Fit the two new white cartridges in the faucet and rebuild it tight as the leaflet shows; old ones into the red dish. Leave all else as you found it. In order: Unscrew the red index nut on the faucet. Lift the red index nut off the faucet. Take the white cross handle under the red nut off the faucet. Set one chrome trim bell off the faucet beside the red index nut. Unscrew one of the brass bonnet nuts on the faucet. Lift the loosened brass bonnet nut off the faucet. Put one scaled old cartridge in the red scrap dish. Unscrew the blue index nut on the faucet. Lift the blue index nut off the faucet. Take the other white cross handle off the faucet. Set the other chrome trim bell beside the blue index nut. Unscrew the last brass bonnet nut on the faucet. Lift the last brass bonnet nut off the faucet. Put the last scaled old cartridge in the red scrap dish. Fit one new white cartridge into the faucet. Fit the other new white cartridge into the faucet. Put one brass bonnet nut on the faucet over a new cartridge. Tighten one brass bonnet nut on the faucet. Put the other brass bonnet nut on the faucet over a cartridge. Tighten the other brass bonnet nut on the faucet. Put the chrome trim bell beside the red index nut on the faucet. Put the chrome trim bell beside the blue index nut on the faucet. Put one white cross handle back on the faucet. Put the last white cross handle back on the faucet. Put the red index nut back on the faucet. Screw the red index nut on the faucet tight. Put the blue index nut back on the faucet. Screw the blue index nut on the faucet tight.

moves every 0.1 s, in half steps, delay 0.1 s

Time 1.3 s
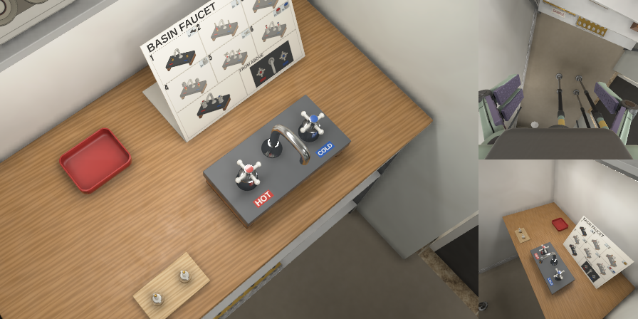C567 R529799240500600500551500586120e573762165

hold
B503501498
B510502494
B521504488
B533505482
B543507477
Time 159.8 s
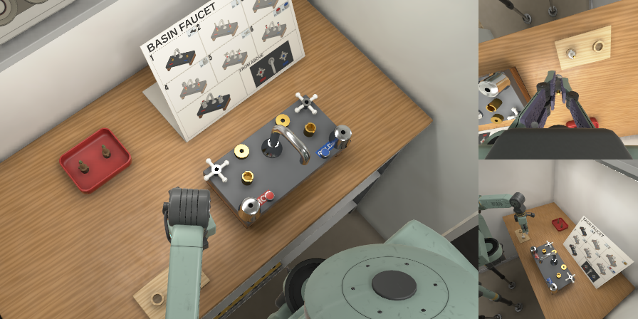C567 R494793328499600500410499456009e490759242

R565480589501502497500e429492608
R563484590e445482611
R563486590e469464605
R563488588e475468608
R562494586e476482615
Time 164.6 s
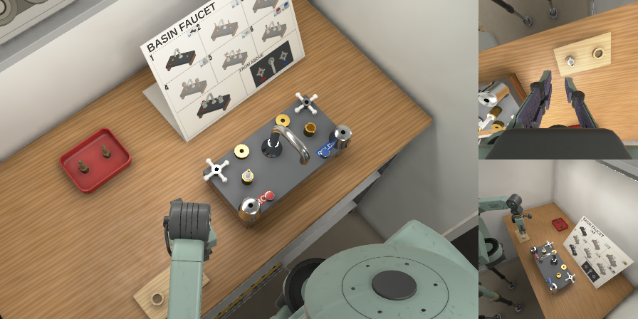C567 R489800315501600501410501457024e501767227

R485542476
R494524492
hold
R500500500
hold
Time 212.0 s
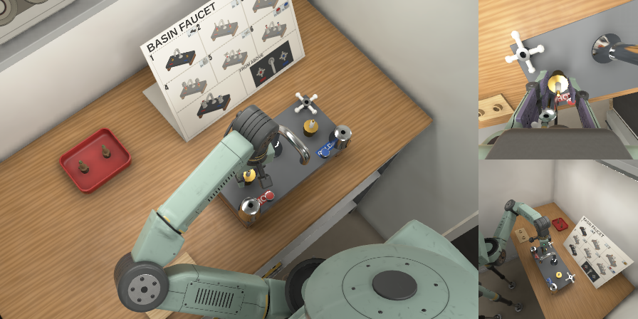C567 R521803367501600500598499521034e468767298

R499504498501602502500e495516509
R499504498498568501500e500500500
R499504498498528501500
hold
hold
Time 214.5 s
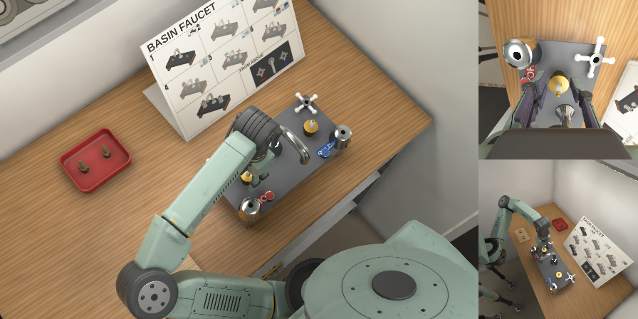C567 R521803367500600500417500556043e471758293

R500500500500388500500e500502500
R500498500500390500500e503496497
R500498500500388500500e500500500
R500500500500388500500e498502501
R500500500500390500500e500498500
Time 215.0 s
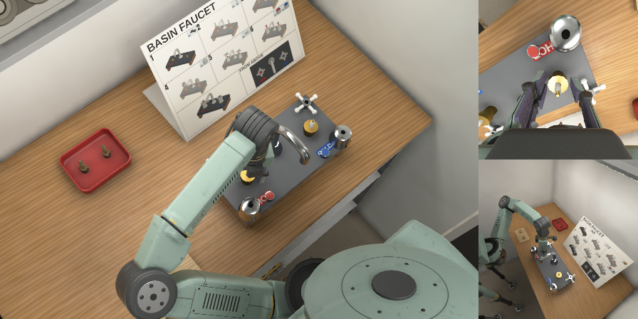C567 R521803367500600500407500462043e471758293

R500500500500386500500e503496497
R500500500500388500500e500500500
R500500500500386500500e498504501
R500500500500386500500e502498499
R500500500500390500500e503494497
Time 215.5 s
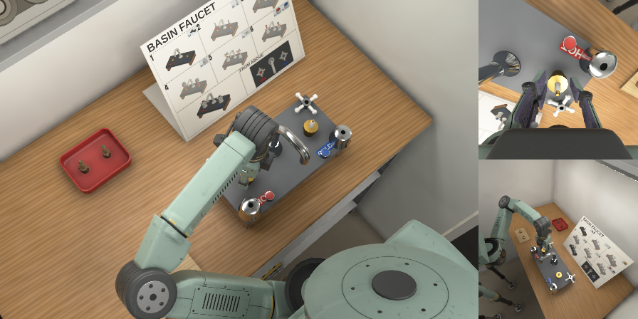C567 R521803367500600500481500402043e472758293

R500500500500388500500e514474487
R500500500500396500500e511478491
R500500500500430500500e505494496
hold
hold
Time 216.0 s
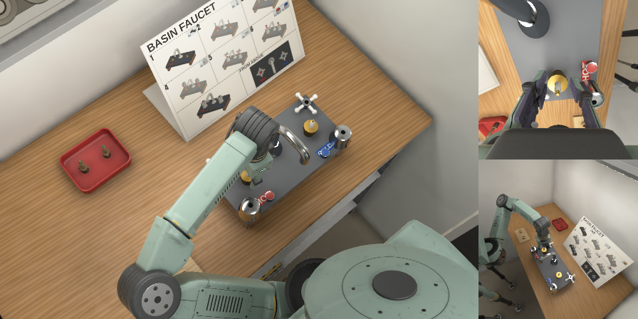C567 R521803367500600500557500418043e473755291

hold
R500500500500502500481
R500500500500504500500
R500500500500516500500
R500500500500534500500
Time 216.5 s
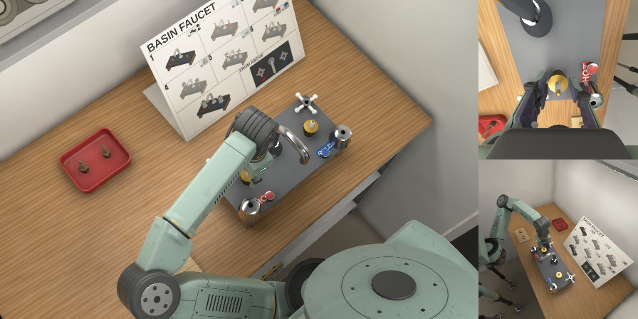C567 R521803367500600500554500416035e473756291

R500500500500566500500
R500500500500592500500e472558535
R500500500500610500500e473562537
R500500500500612500500e486536522
R502500499500612500500e498508505
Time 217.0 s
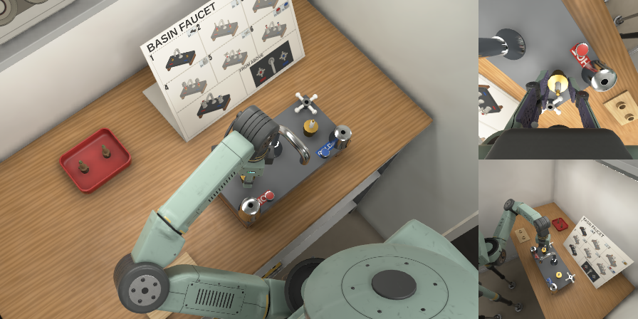C567 R521803367500600500479500402034e468767298

R502500499500614500500e501496497
R502500499500612500500e500500500
R502500499500614500500e501500502
R501500497500612500500e501498497
R501500497500612500500e503494497
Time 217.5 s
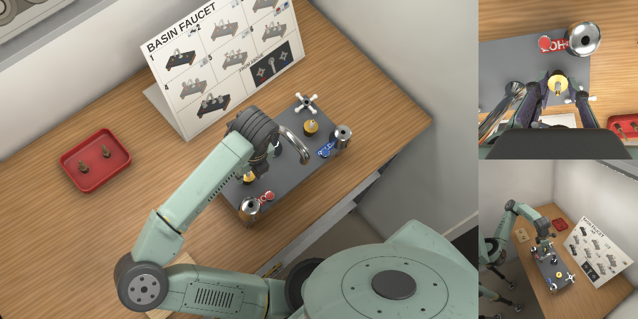C567 R521803367500600501407500464034e468767298

R501500497498612501500e500498500
R501500497498610501500e499502503
R501500497498614501500e502496499
R501500497498612501500e503492497
R501500497500610500500e499504503
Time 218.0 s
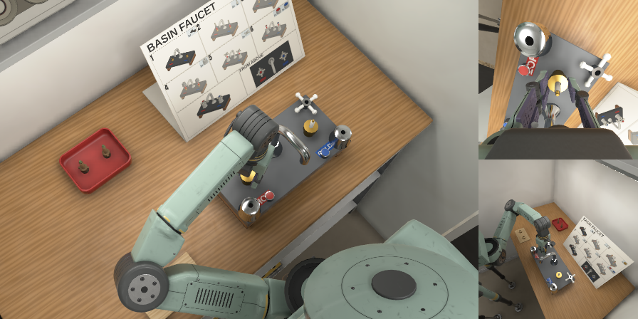C567 R521803367500600500419500559034e468766298

R501500497500612500500e497506503
R499500498500612500500e500500500
R499500498501612502500e500500500
R499500498501612502500e500502500
R499500498501614502500e501496497
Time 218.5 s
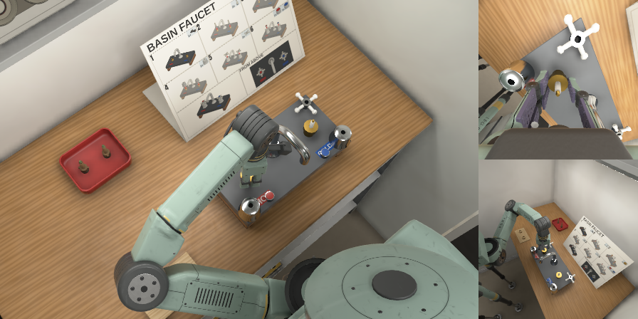C567 R521803367500600500505500600034e468768299

R499500498500612500500e502494495
R499500498500614500500e501496497
R499500498500614500500e499502498
R499500498500614500500e500498496
R499500498500612500500e502494495
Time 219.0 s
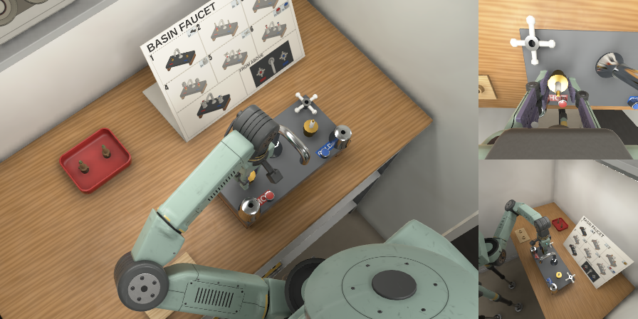C567 R521803367500600500587500550034e468767298

R499500498500612500500e496508502
R499500498500612500500e496508502
R499500498500604500500e493518510
R499500498500568500500
R500500500500528500500
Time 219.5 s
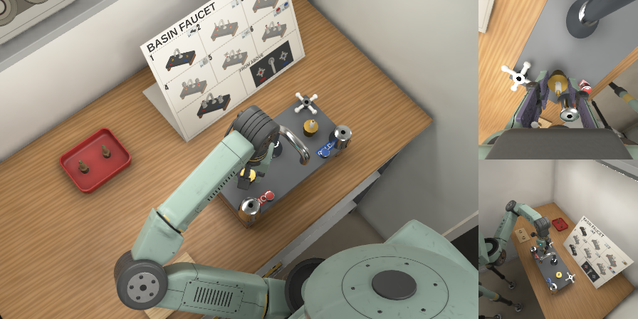C567 R521803367500600500594500466034e467770300

hold
hold
R500500500500498500510
R500500500500496500500
R500500500500484500500
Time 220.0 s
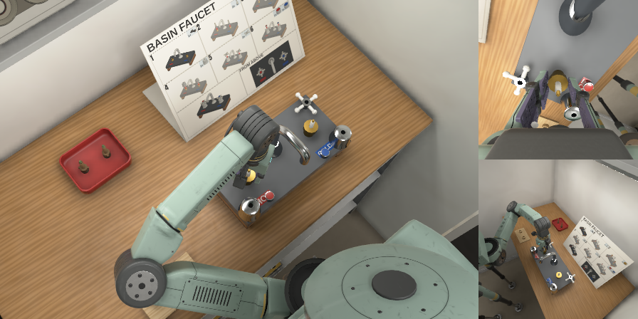C567 R521803367500600500594500465042e467770300

R500500500500466500500
R500500500500434500500e513460472
R499500498500406500500
R500498500500392500500
R500498500502390499500e516464477
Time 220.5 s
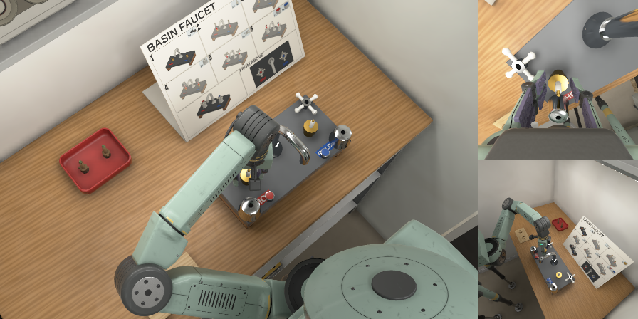C567 R521803367500600500597500526044e471760294

R500500500502390499500e503492492
R500502500502386499500e497506499
R498500501500386500500e500500500
R500500500500388500500e502496499
R500500500500386500500e500500500
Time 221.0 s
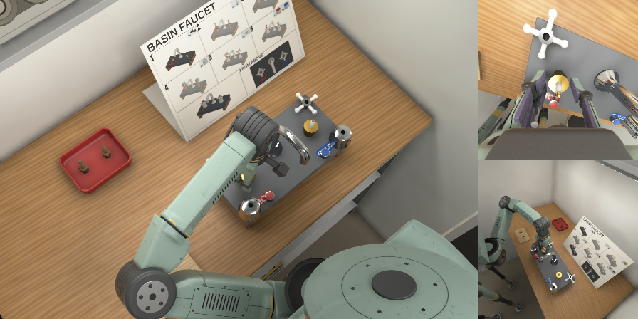C567 R521803367500600500531500595044e471758293

R500500500500388500500e498504501
R500498500500390500500e500500500
R500500500500388500500e501496497
R500500500500388500500e500500500
R500500500500386500500e498502501
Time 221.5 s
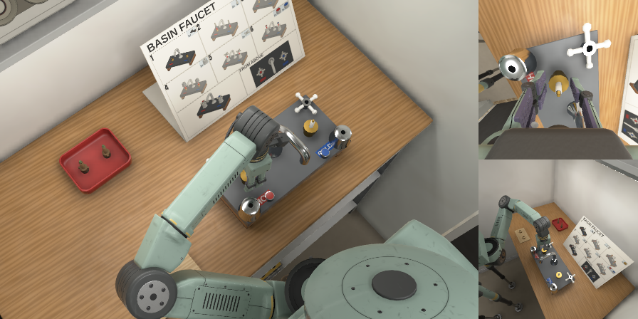C567 R521803367500600500437500578044e472758293

R500500500500390500500e501498497
R500500500500388500500e503496497
R500500500500388500500e500502500
R500500500500388500500e498502501
R500500500500390500500e501496497
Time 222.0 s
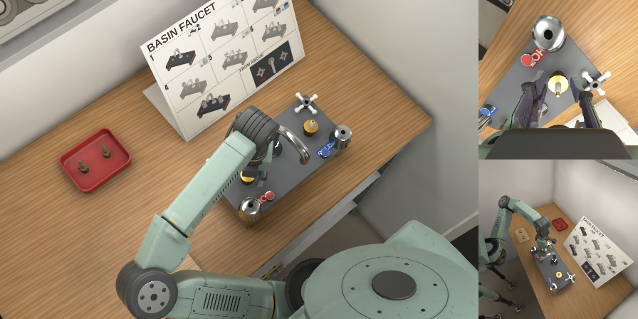C567 R521803367500600500400500500044e472758293

R500500500500388500500e498502501
R500500500500386500500e496506502
R500500500500390500500e495508504
R500500500500388500500e496506502
R500500500500386500500e501498497
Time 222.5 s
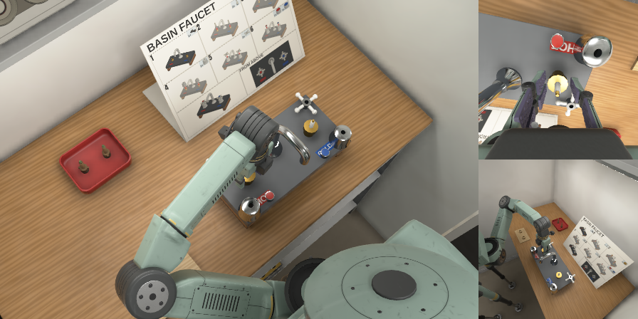C567 R521803367500600500453500412044e471759293

R500500500500386500500e503494497
R500500500500388500500e505492496
R500500500500388500500e509482491
R500500500500394500500
R500500500500434500500
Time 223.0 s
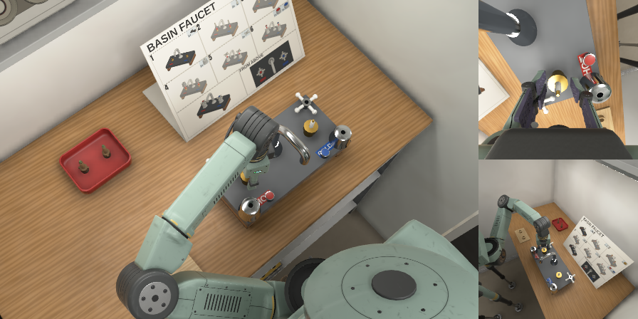C567 R521803367500600500547500412044e474754291

R500500500500472500500
hold
hold
R500500500500502500480
R500500500500504500500
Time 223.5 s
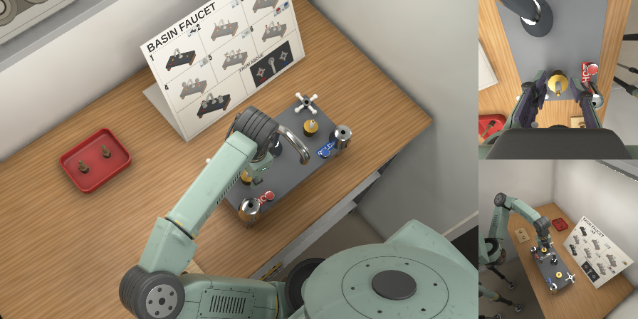C567 R521803367500600500557500418043e475752289

R500500500500516500500
R500500500500534500500e485526511
R500500500500566500500
R500500500500592500500
R500500500500606500500e469568538
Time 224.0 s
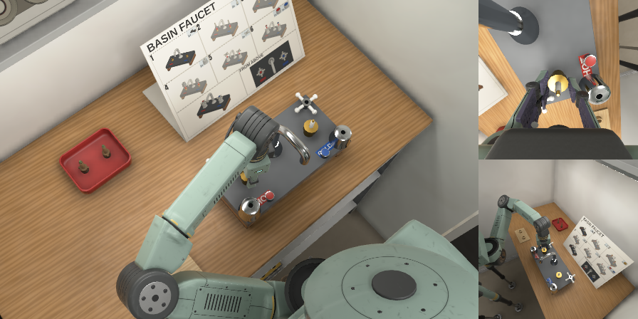C567 R521803367500600500527500404034e472756292

R502500499500610500500e478550530
R502500499499612498500e488534521
R502500499499614498500e494514507
R501500497500612500500e498504501
R501500497500612500500e500500500
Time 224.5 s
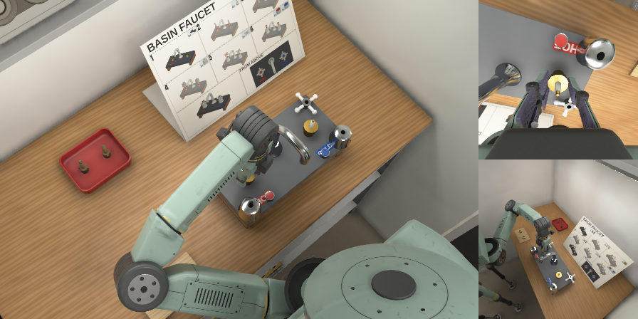C567 R521803367500600500428500431034e468767298

R501500497500612500500e500502500
R501500497498614501500e502496499
R501500497498612501500e503492497
R501500497498612501500e500496500
R501500497498614501500e501498502
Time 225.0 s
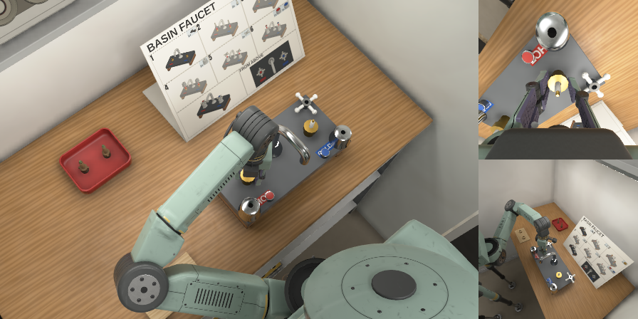C567 R521803367500600500403500523034e468767298

R501500497498612501500e502494499
R501500497498612501500e503492497
R499500498500612500500e501496497
R499500498501610502500e500500500
R499500498501614502500e501496497
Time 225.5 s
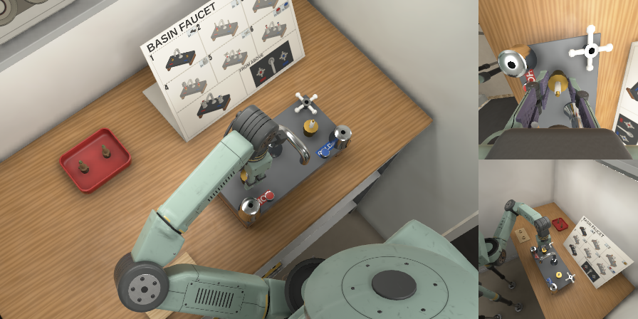C567 R521803367500600500465500594034e468767298

R499500498501614502500e502494495
R499500498500612500500e498504501
R499500498500612500500e498504501
R499500498500612500500e499500498
R499500498500612500500e499502498
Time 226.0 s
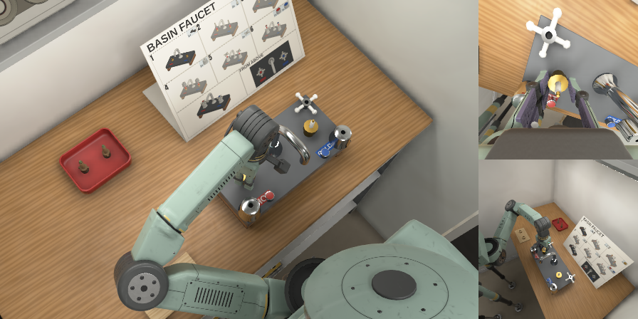C567 R521803367500600500561500579034e468767298

R499500498500610500500e497504499
R499500498502610499500e500500496
R499500498502614499500e501496493
R499500498500614500500e498506501
R500500500500606500500
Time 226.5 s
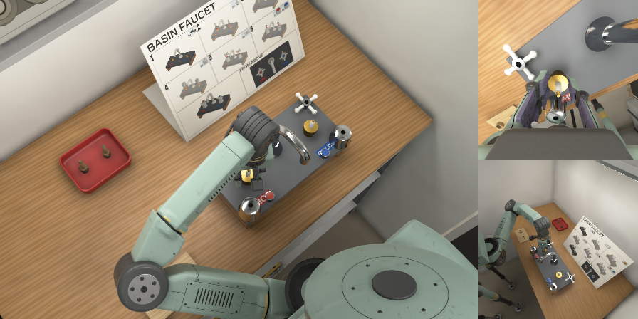C567 R521803367500600500600500493034e468768298

R500500500500568500500
hold
R500500500500504500500
hold
R500500500500500500510
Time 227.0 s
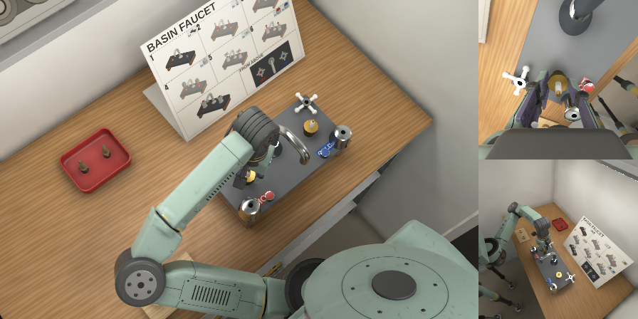C567 R521803367500600500593500464034e466772301

R500500500500500500509
R500500500500496500500
R500500500500484500500
R500500500500466500500e506476484
R500500500500436500500
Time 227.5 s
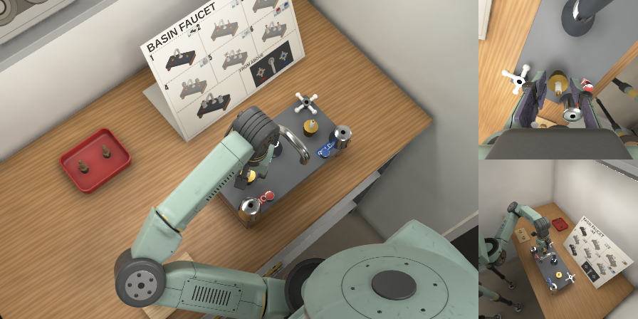C567 R521803367500600500597500474043e467770300

R500500500500408500500e521440464
R499500498500394500500
R500498500500392500500e518456472
R500500500502392499500e511480486
R500500500502392499500e504494494
